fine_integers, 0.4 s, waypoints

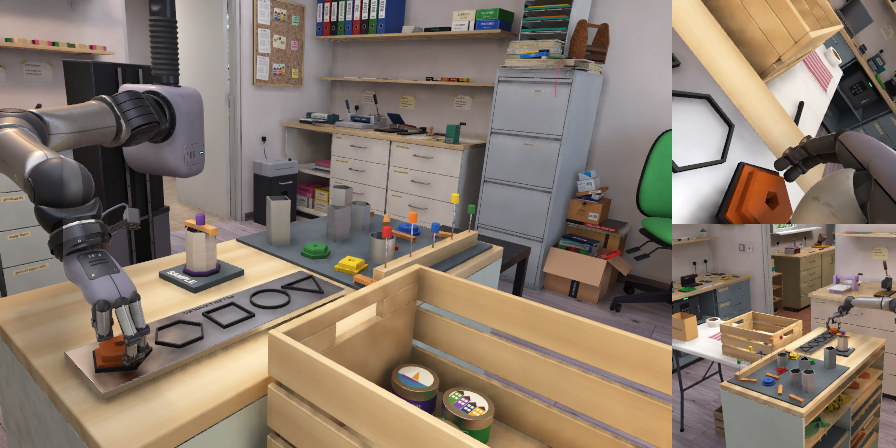R 430 -620 32, 0 -2 -100, 92 -39 1, 53, tips 13 6 105, 20 72 105, 5 72 105, -8 35 50. Base. Camera 810 -1016 340, -28 92 -28, 95 30 5
42956,-62046,3209,26082,17275,-143,5325,1288,590,10463,1960,7168,10521,539,7183,10510,-823,3466,5021,0,0,0

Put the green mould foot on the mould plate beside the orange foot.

43451,-61269,5323,26005,17390,-132,5123,1222,720,10464,1960,7068,10521,540,7110,10506,-823,3390,5525,-14,-7,1
